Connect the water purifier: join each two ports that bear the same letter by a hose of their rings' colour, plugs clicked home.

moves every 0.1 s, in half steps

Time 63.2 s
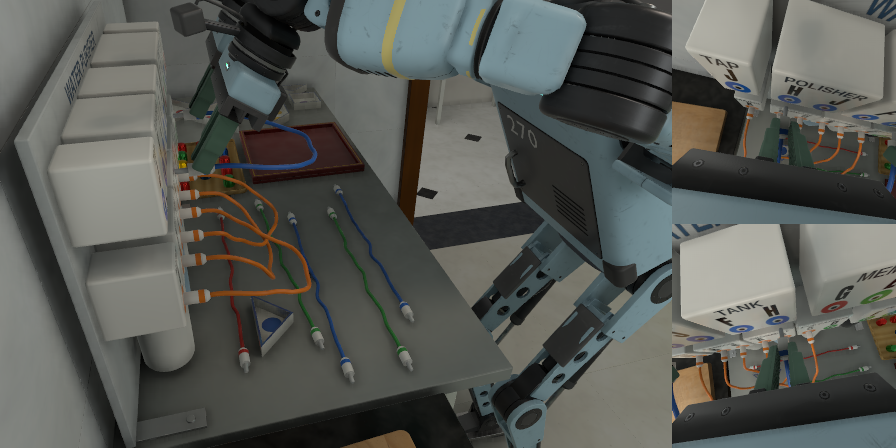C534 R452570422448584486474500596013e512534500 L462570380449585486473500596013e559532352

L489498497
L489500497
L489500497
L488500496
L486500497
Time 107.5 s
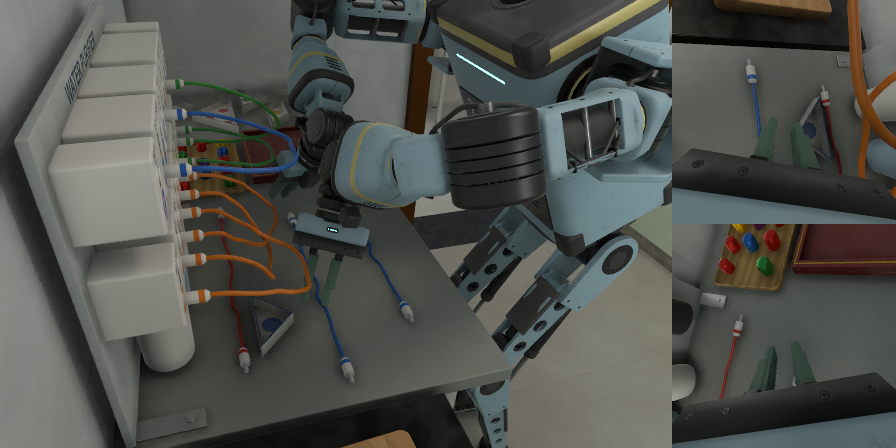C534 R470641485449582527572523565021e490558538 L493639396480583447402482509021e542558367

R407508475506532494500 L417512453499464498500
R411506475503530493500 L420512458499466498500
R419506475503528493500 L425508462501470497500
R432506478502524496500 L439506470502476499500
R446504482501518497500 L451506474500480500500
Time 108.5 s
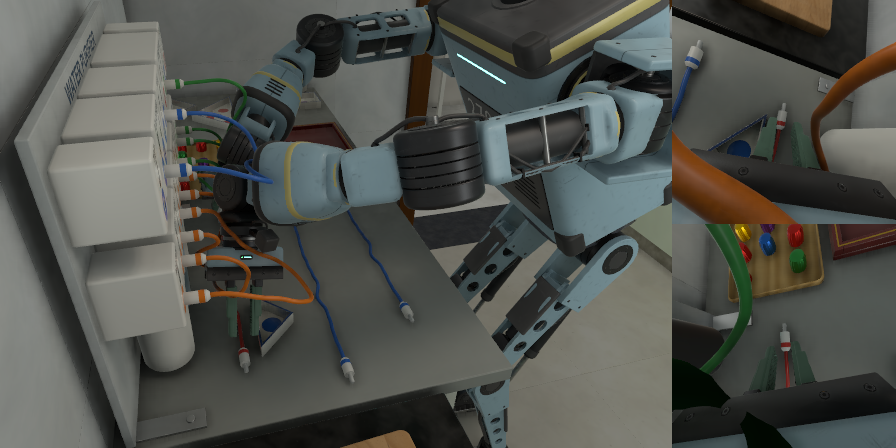C534 R444644476467583545591515539021e494570516 L469643384501583444405484474021e532568382

L496498498
hold
hold
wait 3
R496500500
hold
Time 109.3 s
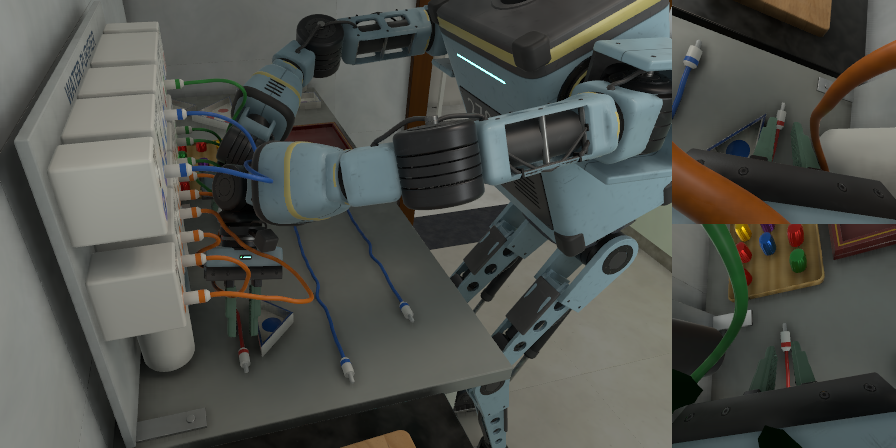C534 R443644476466583545591515539021e494570516 L469643384501583444405484474021e532568382

hold
R498504501498500501504 L498500497
R491514512 L501510490
R484524524 L504520483
R488528519 L503524482
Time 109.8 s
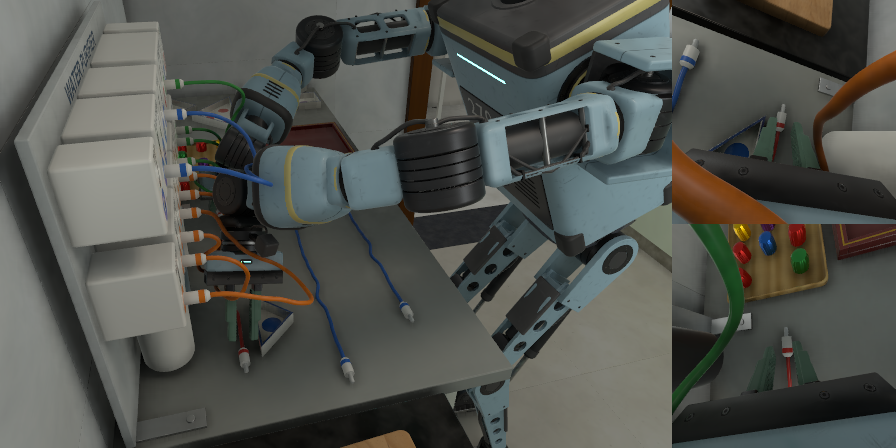C534 R442646479466583545591516539025e493571517 L469644382501583444405483474021e532569381

R495524508 L502522485
R497516499 L504518491501500497500
R499510498 L503514493
L497510495
R500506500 L491508494
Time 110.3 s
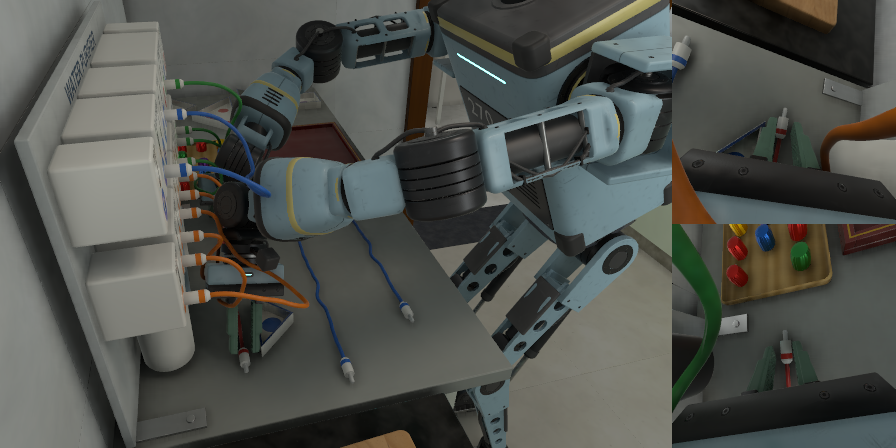C534 R441650480466583545591516539025e493573517 L469648380501583444405484475021e533571381

L491506496
L493508497
L495512496
L498514497
L501512497
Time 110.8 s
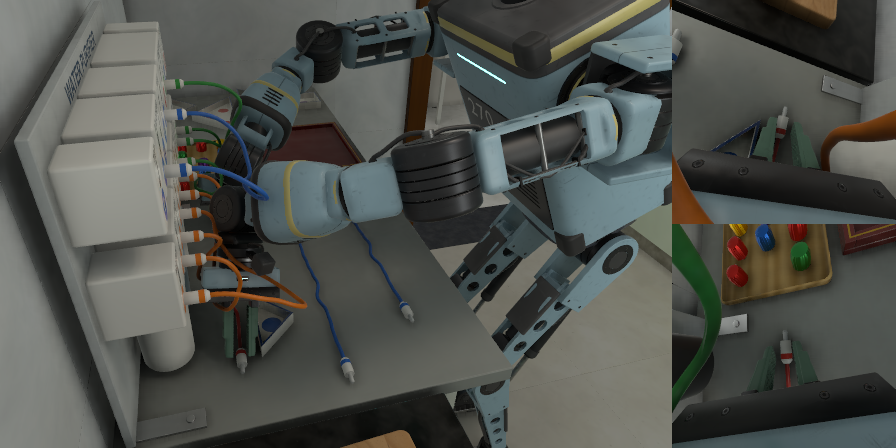C534 R441650480466583545590516539025e493573517 L468650380501583444405484474021e532572383

L500510496
L500510496
hold
hold
R500506500499500498475 L501506494499500498479
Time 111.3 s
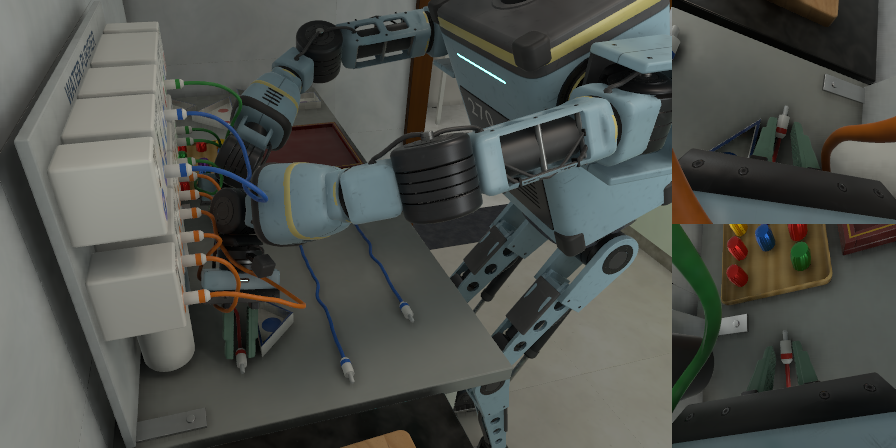C534 R441650480466583545590516539025e493573517 L468650380501583444405484475021e532573383

hold
hold
hold
R497500499 L501502497
R497486499 L501486497
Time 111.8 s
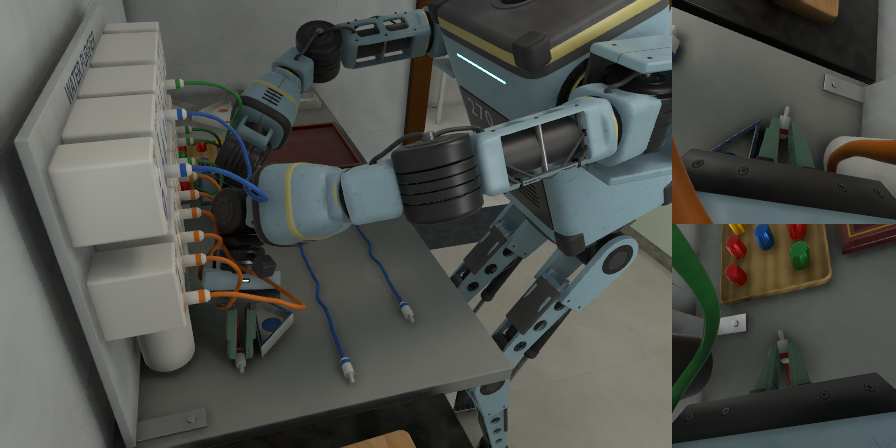C534 R441650480466583544591516539013e493573517 L468650380500583445405484475013e532573382

R497472499 L500472496
R500476500 L500478496
L499490498
R498500501
hold
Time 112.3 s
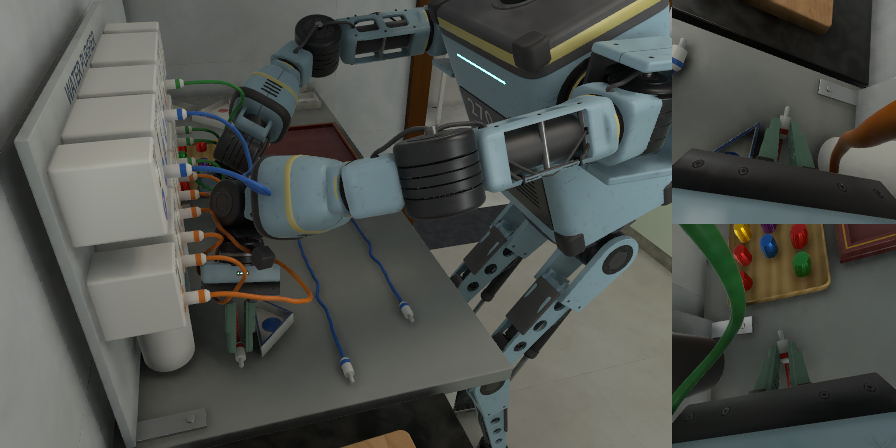C534 R441646480466583544591516539013e493570518 L468647380501583444405484475013e532570381

hold
R501486502 L500482500
R505472504 L507464503
R526470508 L529462508e513462475
R550478512500500500500 L551474511
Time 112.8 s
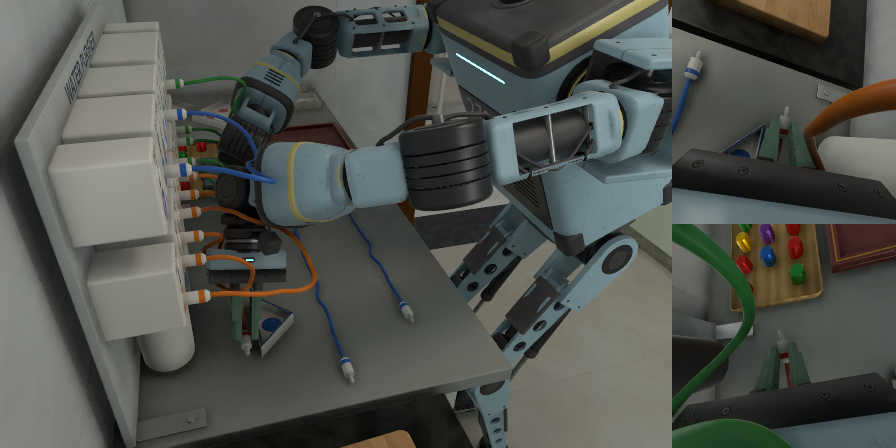C534 R445641481466583544590516539013e492567521 L472641381501582443404484475013e534566379

R559484515 L560484513
R553492514 L553490514
R541496512 L542494511
R527498509 L529496508
R514498503 L517500504
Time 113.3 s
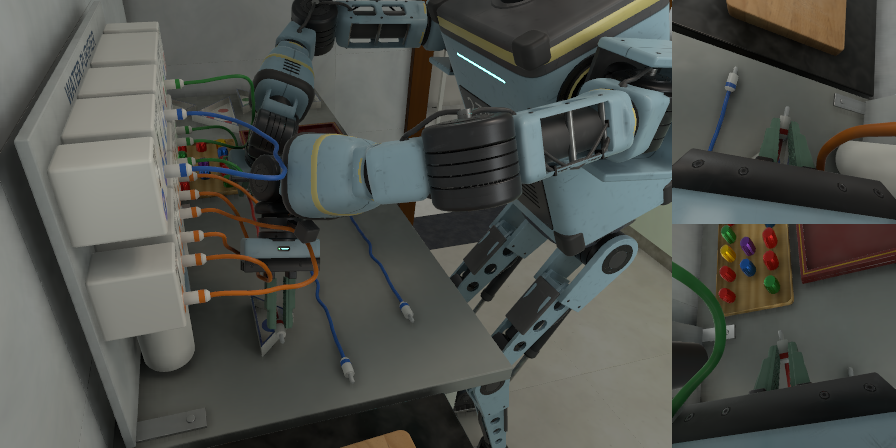C534 R456639484466583544590516540013e491562529 L483638384501583444405484475013e539561371

hold
hold
hold
R520498509502492499500 L518496510500510500500
R539494518502484499500 L537492522499520498500
R557488524502476499500e498470539 L555490532499528498500
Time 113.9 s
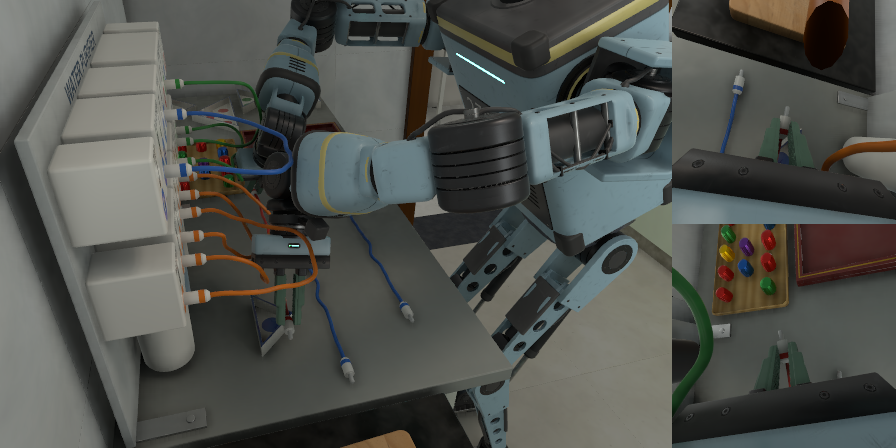C534 R460638486464583543588515545013e490560532 L487638386497583444403484482013e540560369

R568486526502470496500 L567488541500532496500
R573484527502468496500 L570486544500534496500
R572480526502468496500 L564482547500534496500
R566474523502468496500 L557474550500534496500e509472495
R558462521504468495500 L548462550500536496500e506464501
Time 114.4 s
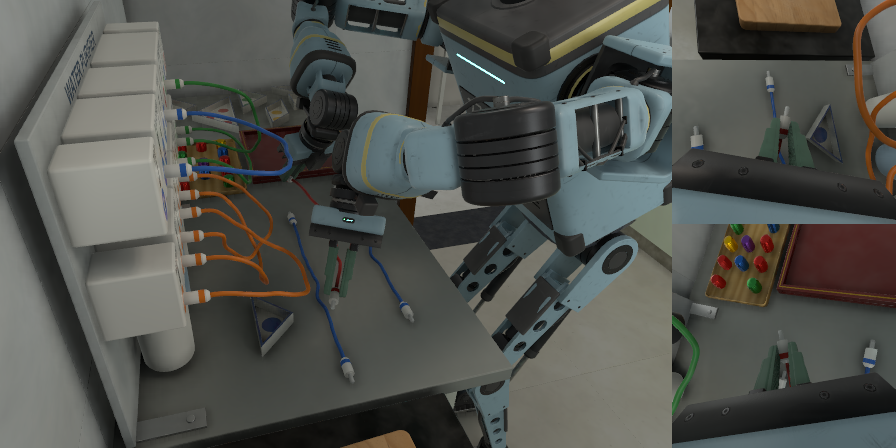C534 R479633493454583532571513569013e491552543 L504633398482583447402487513013e545554364

R542444519505468497500 L534444552500536496500
R527428516503470498500 L518430552500534496500
R510416513503472498500 L499418548500530496500
R496410509503474498500 L487410543498526497500
R490406506503476498500e529444548 L481408542498526497500
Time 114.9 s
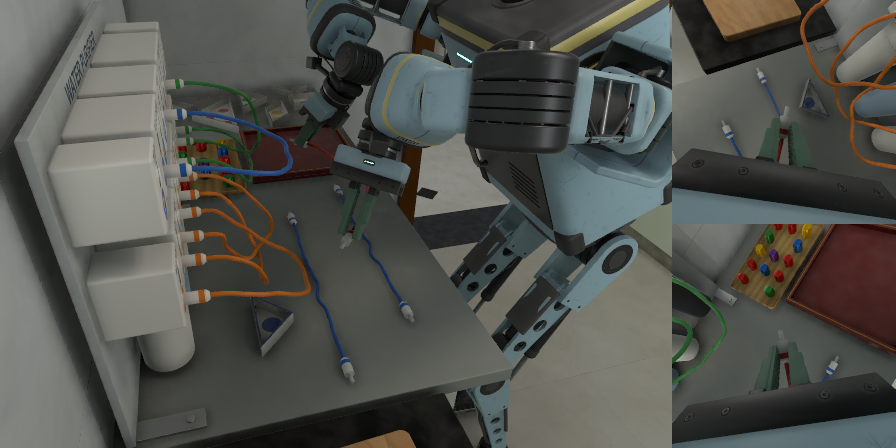C534 R485613497449583521549509587013e496539555 L508613412470583454410491542013e546542367

R490406506502478499500e534444547 L480406543498526497500
R490406506502478499500 L480406543499524498500
R491406505502478499500 L481408542499524498500e511450521
R490406504504478500500 L480408543499526498500e512450523
R489408505504476500500 L478408544499526498500
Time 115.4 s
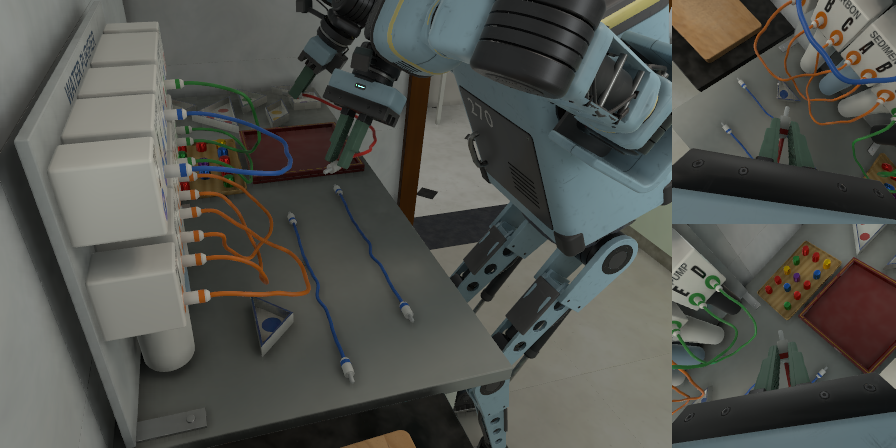C534 R482587499446584511530506595013e505527568 L502588423461584461423493563013e549528373

R479414501503474501500e520492537 L469414545496528498500
R466422495502472499500e508510528 L454422547496530498500
R447438490504470500500 L432438547496534498500
R429456485504468500500 L418456542497534499500
R420474477503470501500 L406474535497534499500
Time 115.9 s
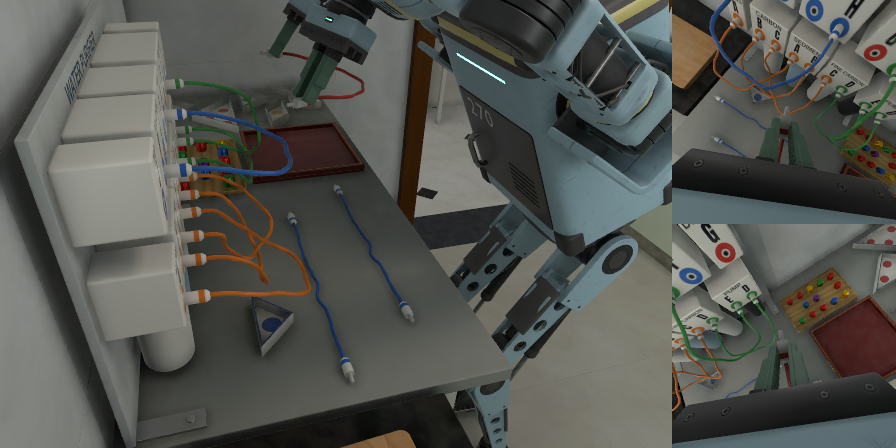C534 R471568497446584499503503600013e507527574 L487569435454584471444497583013e546522381

R415486473503470501500 L401486533497534499500
R413494474504470502500 L397494531497532499500
R413496474504470502500e486510481 L399498530497532499500
R417502476504476502500 L407504520498526501500
R425508478501484502500 L416508509498518501500
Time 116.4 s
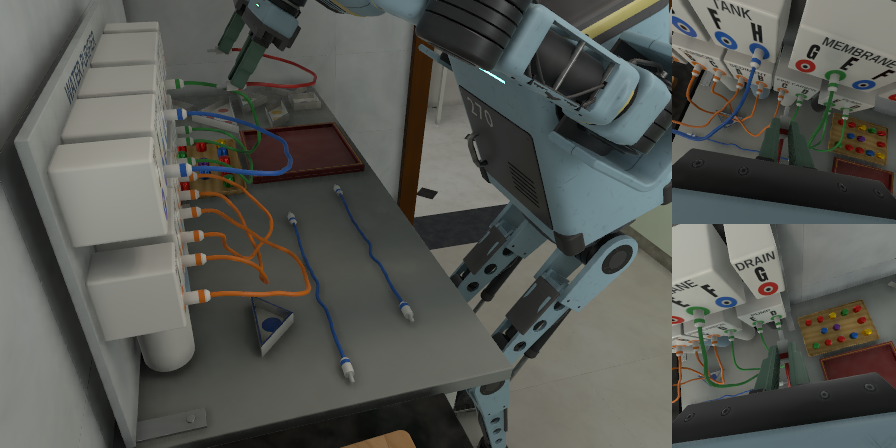C534 R448566490447584487477500597013e502531568 L460567443449584484469500595013e537528392

R437514482501492502500 L432514497
R451514486 L448516492
R468512489 L466512491
R479508492 L477508493501502502500
R488504496 L488504496
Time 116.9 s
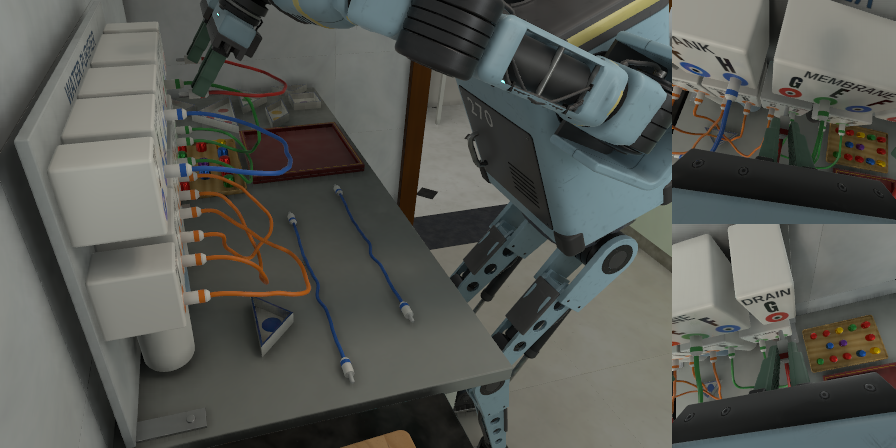C534 R436569486447584486474500596013e499534562 L448570442447584486474500596013e533533397

R493502497 L493504497500500500500
L497502499
hold
hold
hold
hold
